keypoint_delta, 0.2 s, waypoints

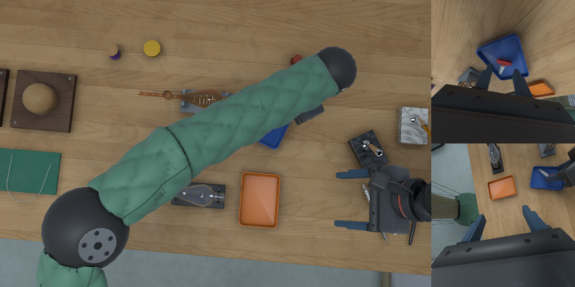R 241 781 -24, -55 83 -2, 9 8 99, 80. L 138 924 172, -36 91 -19, 45 -1 -89, 43. Camera 971, 0 99 11, 100 0 0

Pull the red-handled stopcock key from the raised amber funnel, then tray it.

R499500501502501498501501498 L519419509506502493497502511
